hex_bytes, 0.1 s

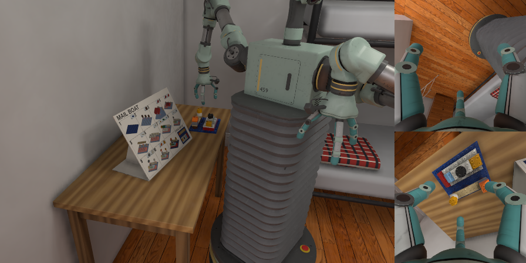R 56 546 1522, 8 100 2, -94 8 -32, 104, tips 0 -60 147, 51 30 146, -51 30 146. L 370 373 686, 0 100 0, -73 0 68, 142, tips 0 82 147, 71 -41 147, -71 -41 147. Base. Camera 714, 1 44 90, 100 -2 0

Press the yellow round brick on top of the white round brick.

84E7F37D2800800800445800800800800800800800800800800800800800800800000800800800800800800800800800800800800
